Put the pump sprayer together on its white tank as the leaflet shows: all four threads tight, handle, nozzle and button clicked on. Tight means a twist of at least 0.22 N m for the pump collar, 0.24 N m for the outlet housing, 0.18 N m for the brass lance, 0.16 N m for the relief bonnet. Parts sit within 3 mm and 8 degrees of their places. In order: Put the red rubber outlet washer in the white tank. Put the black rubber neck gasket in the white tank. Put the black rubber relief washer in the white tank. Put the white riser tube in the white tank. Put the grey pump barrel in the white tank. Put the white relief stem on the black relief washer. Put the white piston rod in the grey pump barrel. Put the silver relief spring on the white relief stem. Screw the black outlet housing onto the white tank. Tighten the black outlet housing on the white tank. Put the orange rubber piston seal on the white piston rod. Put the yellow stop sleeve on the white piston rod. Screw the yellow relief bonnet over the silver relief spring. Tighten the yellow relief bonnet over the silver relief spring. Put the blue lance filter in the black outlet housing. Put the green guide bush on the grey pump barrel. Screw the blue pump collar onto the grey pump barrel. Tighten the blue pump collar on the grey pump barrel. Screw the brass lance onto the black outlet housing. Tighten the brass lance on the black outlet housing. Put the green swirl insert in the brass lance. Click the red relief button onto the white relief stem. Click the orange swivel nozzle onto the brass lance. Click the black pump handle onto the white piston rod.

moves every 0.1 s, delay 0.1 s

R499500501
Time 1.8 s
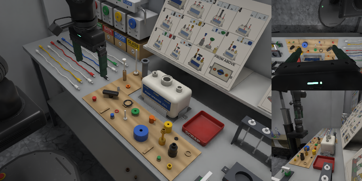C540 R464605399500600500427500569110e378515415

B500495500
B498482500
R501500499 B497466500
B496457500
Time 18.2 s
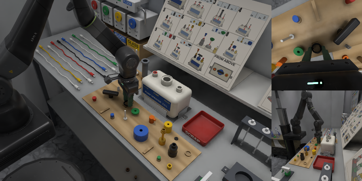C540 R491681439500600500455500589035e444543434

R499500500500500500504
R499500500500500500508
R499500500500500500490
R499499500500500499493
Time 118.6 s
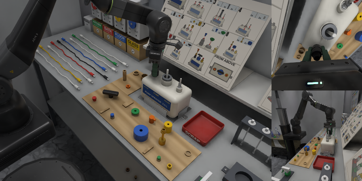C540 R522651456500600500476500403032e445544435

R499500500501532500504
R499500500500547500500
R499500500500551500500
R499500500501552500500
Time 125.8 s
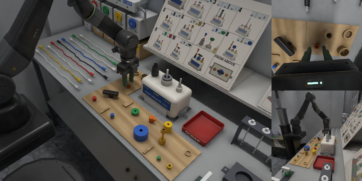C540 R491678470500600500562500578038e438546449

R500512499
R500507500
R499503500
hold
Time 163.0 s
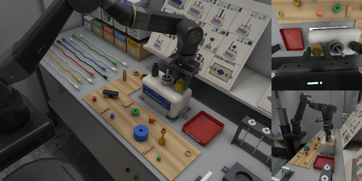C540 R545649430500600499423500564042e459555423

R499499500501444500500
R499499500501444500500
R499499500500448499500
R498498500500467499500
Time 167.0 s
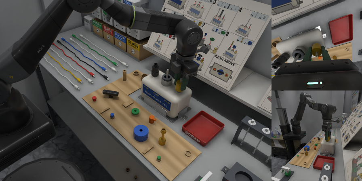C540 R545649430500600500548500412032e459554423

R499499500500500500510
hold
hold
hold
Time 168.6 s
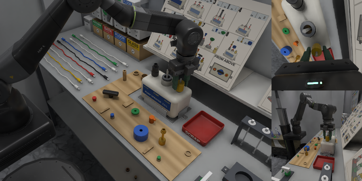C540 R545649430500600500584500554042e459555423

R498499500500446500500
R499499500500445500500
R499499500500445500500
R499499500500445500500
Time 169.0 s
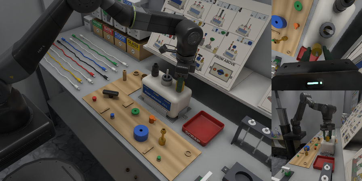C540 R545649430500600500520500598042e459555423

R498499500500445500500
R499499500500445500500
R499498500500445500500
R499499500500445500500
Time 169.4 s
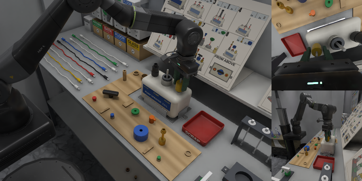C540 R545649430500600500443500582042e459555423

R498499500500445500500
R498499500500445500500
R499499500500445500500
R499499500500445500500
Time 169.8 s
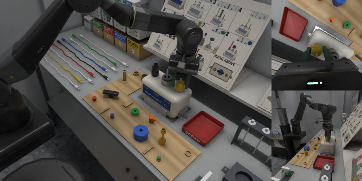C540 R545649430500600500400500505042e459555423

R499499500500445500500
R498498500501445500500
R498499500501445500500
R499499500500449499500
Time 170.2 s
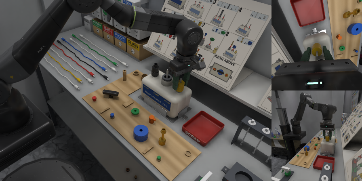C540 R545649430500600500421500438042e459555423

R499499500500468499500
R499498500500488500500
hold
R499499500500500500493
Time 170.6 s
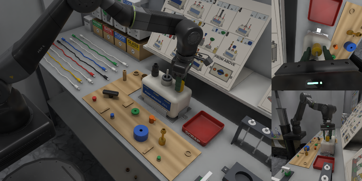C540 R545649430500600500451500413042e459555423

hold
hold
hold
R498499500500500500493
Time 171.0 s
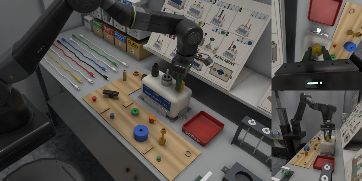C540 R545649430500600500451500413035e459555423

hold
R499499500500504500493
R499499500500523500500
R499499500500544499500
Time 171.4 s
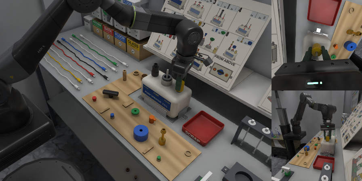C540 R545649430500600500439500421032e459555423

R499499500500554499500
R499499500500556500500
R499499500500556500500
R499499500500556500500
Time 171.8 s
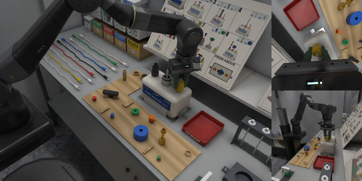C540 R545649430500600500401500489032e459554423

R499499500499556500500
R499499500499556500500
R499499500500556500500
R499499500500556500500
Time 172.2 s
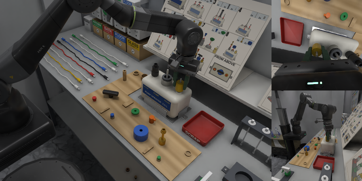C540 R545649430500600500418500558032e459555423

R499499500499556500500
R499499500499556500500
R499499500499556500500
R499499500499556500500
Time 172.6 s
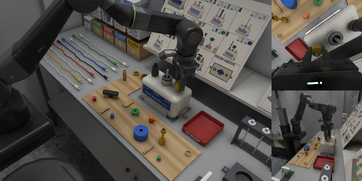C540 R545650430500600500487500599032e459555423

R499499500499555500500
R499499500499555500500
R499499500499556500500
R499499500500556500500
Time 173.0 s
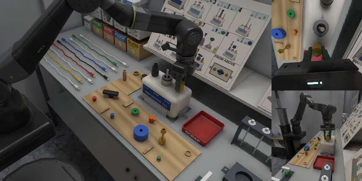C540 R545650430500600500571500571032e459555423

R499499500500556501500
R499499500500556501500
R499499500500556501500
R499499500500553501500
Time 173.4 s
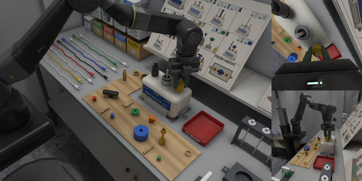C540 R545650430500600500600500497032e459555423

R499499500500534501500
R499499500500514500500
R499499500
hold
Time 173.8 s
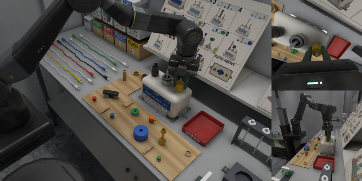C540 R545650430500600500595500468032e460555423

R499499500500501500514
R499499500500501500509
hold
hold
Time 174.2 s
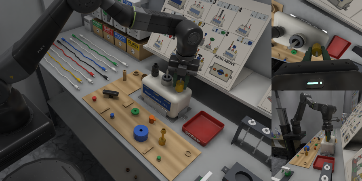C540 R545650430500600500595500468032e460555423

hold
hold
hold
hold
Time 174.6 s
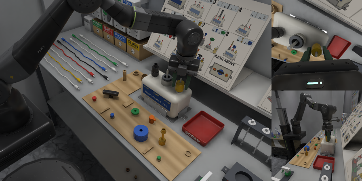C540 R545650430500600500594500467041e460555423

hold
R498484500500499500500
R497469500500496500497
R491458499500490500500
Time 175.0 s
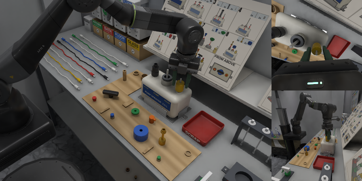C540 R545644430500600500595500470041e458552423

R484460497500485500500
R474472495500483500500
R464488494500483500500
R457505493500484500500
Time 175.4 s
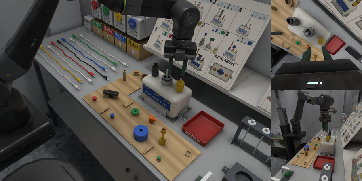C540 R537632429500600500599500489038e451545421

R453517492500485500497
R452524492500486501500
R452525492500487500500
R452525492500487500500
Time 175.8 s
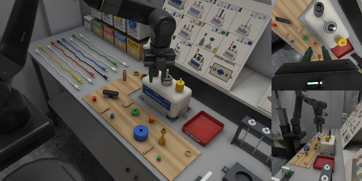C540 R518640426500600500599500512035e439535419

R452525492500487500497
R453526492500487500500
R453526492500487500500
R453525492500487500500
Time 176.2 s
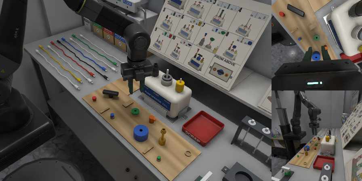C540 R495653422500600500594500533032e430529417

R453526492499488500500
R458531492499488500500
R465536494500489501497
R477535496
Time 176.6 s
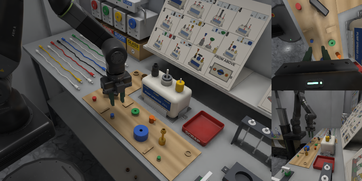C540 R479664419500600500588500547032e428528418

R489529498500498500497
R496516500
hold
hold
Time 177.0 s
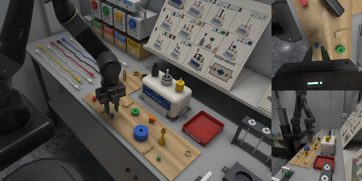C540 R475674418500600500586500551029e435532421

R499499499
hold
hold
hold
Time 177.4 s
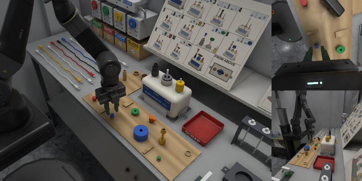C540 R475674418500600500586500551029e435532421

R499507500
R499513499
R499513499
R499508500
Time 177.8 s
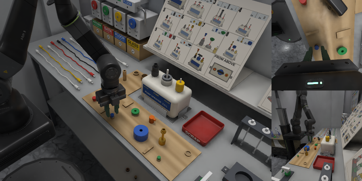C540 R475679418500600500586501551029e438535422

hold
R499500500
R499499500500500500493
hold
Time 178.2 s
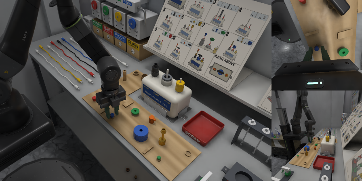C540 R475679418500600500586500551029e439536422

R499500500
R499500500500500500493
hold
R499499500500500500494
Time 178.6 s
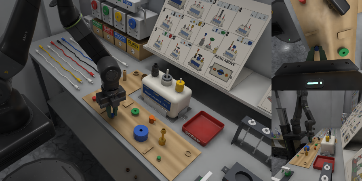C540 R475680418499600500586501551016e439536423

hold
hold
hold
R499499500500500499494
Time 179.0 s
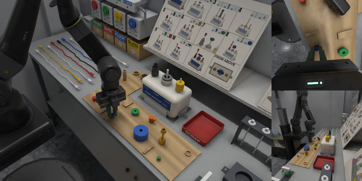C540 R475680418499600500586501551015e439536423

R499499500500500499504
hold
hold
hold
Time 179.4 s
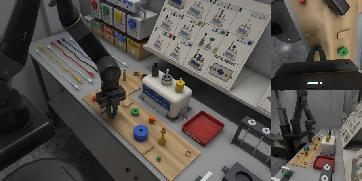C540 R475679418500600500586500551015e439536423

hold
hold
R499488499
R500476500
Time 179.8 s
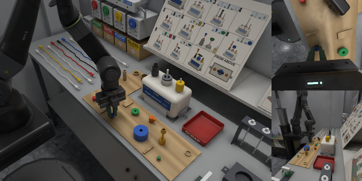C540 R475678418500600500586500551015e438534422

R504468504500494500500
R509466509500488500500
R518467516500485500500
R525469521500484501500
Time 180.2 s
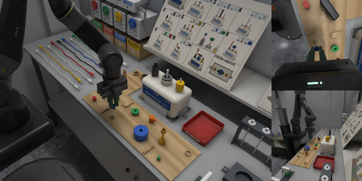C540 R478666420500600500580500560015e430529420

R529471525500483501500
R531472526500482500500
R531473526501483500500
R531473526501483500500
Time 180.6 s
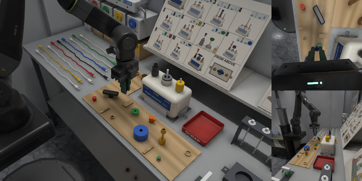C540 R491654431499600499562501578015e427528421

R531473527500483500500
R531473527500483499500
R531472526500483499500
R530472526500483500500
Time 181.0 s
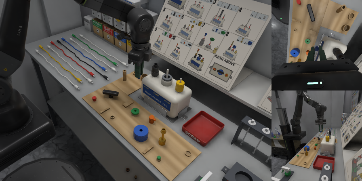C540 R505642442500600500541500591015e430530425

R530473526500483500500
R530476525501483500500
R525484521501484500500
R518493516500487499500
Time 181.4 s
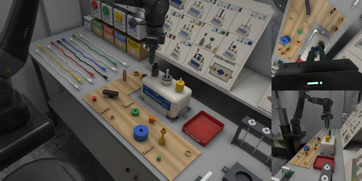C540 R518631453499600500517500599015e435535429

R509498508500492499500
R502498502
hold
hold
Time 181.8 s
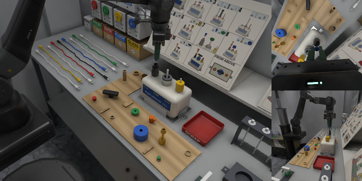C540 R522630456500600500507500600015e439538432

R499500500
hold
hold
hold
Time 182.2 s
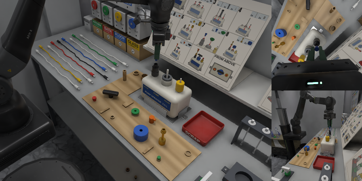C540 R522631456500600500507500600015e439538432

R499506500
R499513500
R499512500
R499507500
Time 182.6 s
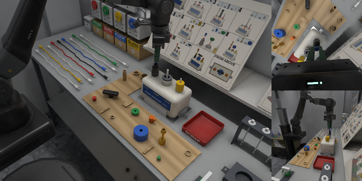C540 R522635456500600500507500600015e440539433

R498505500
R498506500
R499509500
R499506500
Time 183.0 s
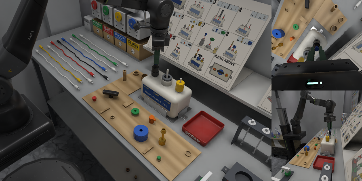C540 R522638456500600500507500600015e441540433

R499503500
hold
hold
R499500500500500500515
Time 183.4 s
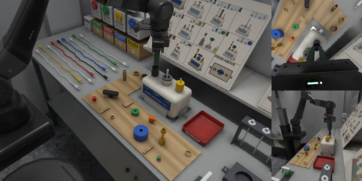C540 R522638456500600500507500600015e441540433

R499500500500500500509
hold
hold
hold
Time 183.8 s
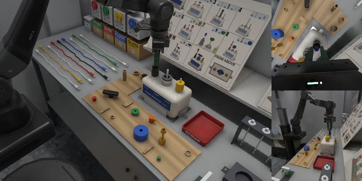C540 R522639456500600500507500600024e441540433

hold
hold
hold
R495486496500495500505
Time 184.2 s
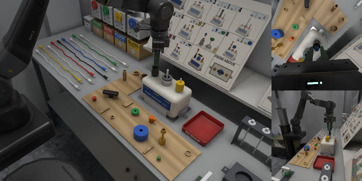C540 R522639456500600500507500600024e441540433

R490475490500490500511
R480482478500486499500
R471499467500484500506
R466513461500484500500
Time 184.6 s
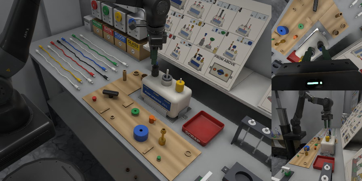C540 R516633450500600500491500600040e436535429

R466520460500485500506
R468527461500485500500
R473532463500485501504
R482540471499486501500
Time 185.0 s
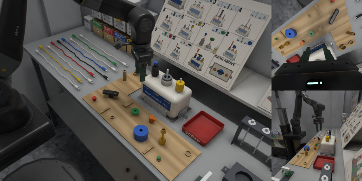C540 R503643433500600500469500595050e429529422

R492548480499488500500
R498554489
R499554494500498500500
R499545498
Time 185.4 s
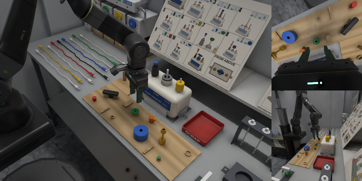C540 R500664426500600500456500590050e437534421

R499534499
R498518500
hold
R499498500
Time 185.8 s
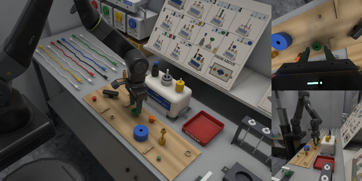C540 R500676425499600500456500590050e446542424

hold
hold
hold
hold
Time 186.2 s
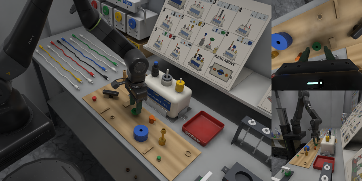C540 R500676425500600500456500590050e446542424

R499506500
R499512500
R499512500
R499508500
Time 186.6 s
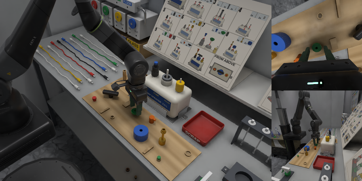C540 R500679425499600500456500590050e448543425

hold
hold
R499499500500500499493
hold
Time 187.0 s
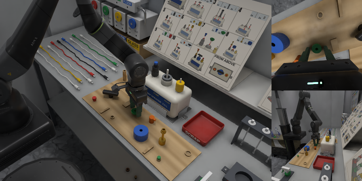C540 R500681425500600500456500590050e449545425

R498499500500500500500
hold
R499499500500500500493
hold
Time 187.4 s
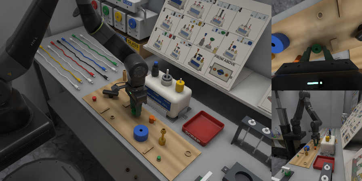C540 R500681425500600500456500590036e449544425

R499499499500500500493
hold
hold
hold
